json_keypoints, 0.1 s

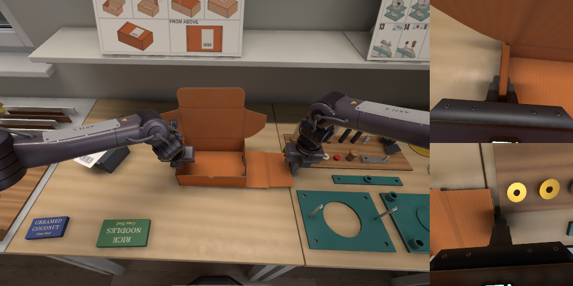R 518 -280 21, 0 2 -100, -4 -100 -2, 0. L 553 116 26, 39 -5 -92, -4 -100 4, 9. Base. Head 0 51. Camera 132 -1 648, 63 0 -78, 0 -100 0
{"right": {"points": [518.2, -282.2, 140.6, 518.8, -270.0, 20.8, 517.9, -290.0, 20.4]}, "left": {"points": [506.5, 121.9, 136.6, 552.7, 101.1, 26.9, 554.0, 130.0, 25.8]}, "base": [0.0, 0.0, 0.000], "head": [0.002, 0.889]}

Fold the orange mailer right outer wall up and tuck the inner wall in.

{"right": {"points": [522.1, -279.0, 137.4, 522.6, -262.6, 18.1, 521.8, -282.6, 17.0]}, "left": {"points": [504.5, 122.4, 131.8, 552.8, 105.6, 22.8, 553.7, 125.6, 21.9]}, "head": [0.004, 0.891]}
